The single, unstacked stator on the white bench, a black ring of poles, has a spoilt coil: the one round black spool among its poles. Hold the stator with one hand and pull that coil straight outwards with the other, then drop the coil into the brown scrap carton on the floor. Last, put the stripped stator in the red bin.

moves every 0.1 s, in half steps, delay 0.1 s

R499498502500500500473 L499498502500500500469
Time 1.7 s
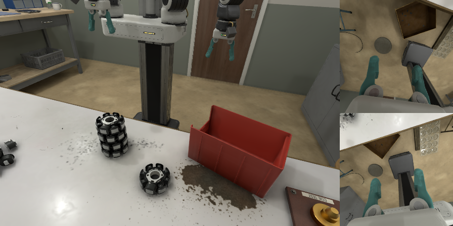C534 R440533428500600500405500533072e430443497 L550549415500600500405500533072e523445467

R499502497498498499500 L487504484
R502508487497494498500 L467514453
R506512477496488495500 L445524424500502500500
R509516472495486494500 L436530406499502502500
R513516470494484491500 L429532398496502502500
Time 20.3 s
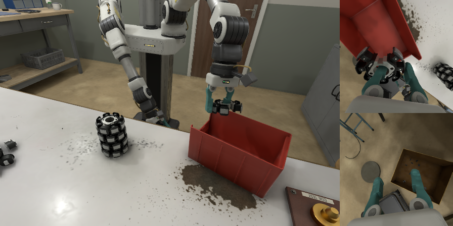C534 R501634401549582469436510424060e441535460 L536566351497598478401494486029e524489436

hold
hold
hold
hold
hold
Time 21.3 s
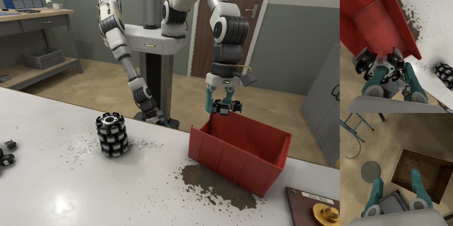C534 R501634401549582469436510424060e441535460 L536566351497598479401494486029e524489436

L502526494502482504500
L503550492503476507500
L500566493503474507500
L502574494501476506500
L501574496502480504500
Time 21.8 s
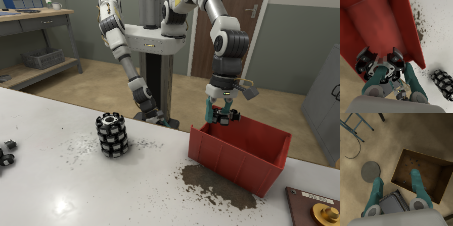C534 R501634401549582469436510424060e441535460 L536575349496598480404490473029e525497432

L501568498501484503500
L500562500501488503500
L499554502499492502500
L499546502500494500500
L499536502500494500500
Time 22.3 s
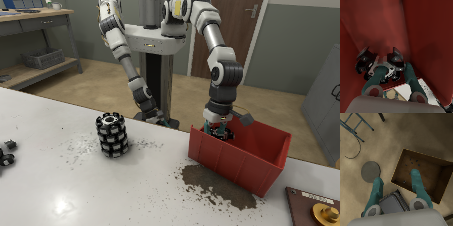C534 R501634401549582469436510424060e441535460 L537593347495598481409487461029e525511429

L499528502
L498522503500498500500
L499520504500498500515
L499512504
hold
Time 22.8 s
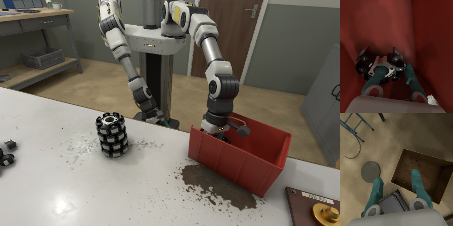C534 R501634401549582469436510424060e441535460 L537602347495598481410487458029e524520429

hold
hold
hold
hold
hold
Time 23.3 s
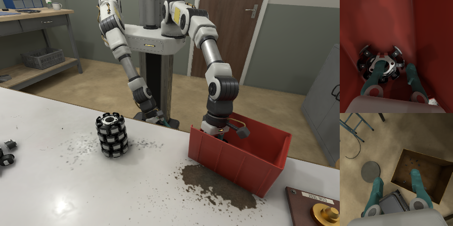C534 R500634401549582469436510424060e441535460 L537602347495598481410487457044e524521429

L498482506
L500466510
L503442514
L502426518
L504410519
L503404521
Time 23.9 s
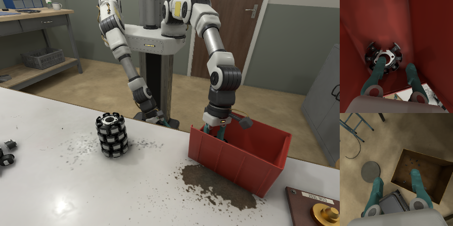C534 R501634401549582469436510424060e441535460 L537593349495598480410487457044e525509429

L504402522
L504404522502500501528
L504418519
L501436516
L499464509
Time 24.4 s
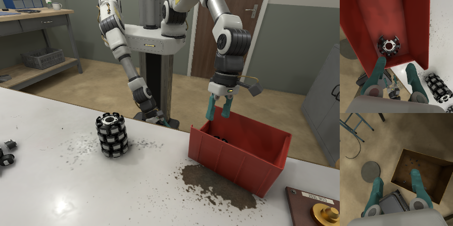C534 R501634401549582469436510424060e441535460 L538571353495598481410487457044e525491435

hold
L499496502
hold
hold
hold
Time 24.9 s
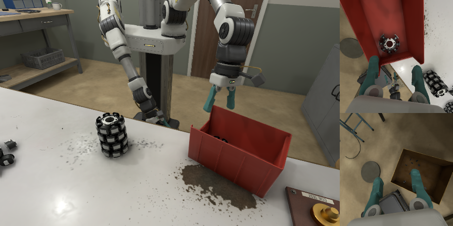C534 R501634401549582469436510424060e441535460 L538567354495598481410487457072e525489436

hold
hold
hold
hold
hold
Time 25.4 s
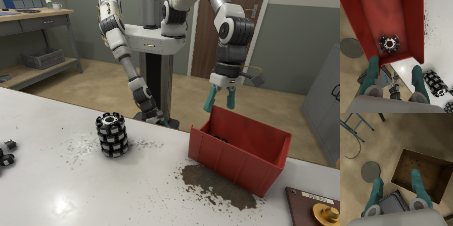C534 R500634401549582469436510424060e441535460 L538567354495598481410487457072e525489436

done
